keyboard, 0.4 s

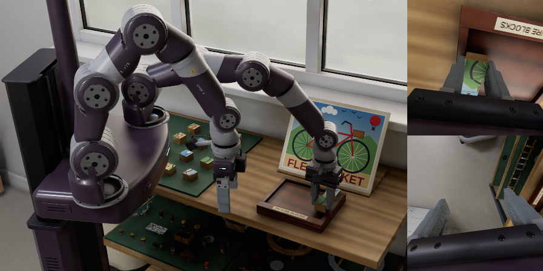R 12 834 1224, 0 100 0, 21 0 98, 94. L 291 1031 1458, -1 100 0, -83 -1 55, 35. Base. Camera 1085, -3 48 88, 100 6 0

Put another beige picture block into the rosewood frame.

L> d1 f7 s1 z15
